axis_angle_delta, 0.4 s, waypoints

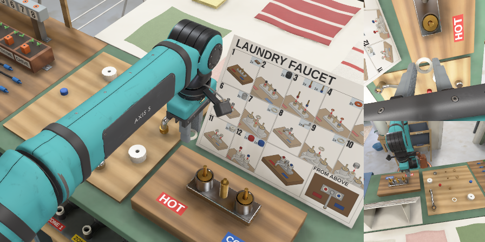R 575 -48 176, 0 1 -100, -99 13 0, 29. Camera 4 -327 873, 61 32 -72, 47 -88 0

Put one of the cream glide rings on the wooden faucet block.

position: -3.9 -10.3 -0.8; rotation: -0.96 0.26 -0.07 0.7; gripper: 1.8
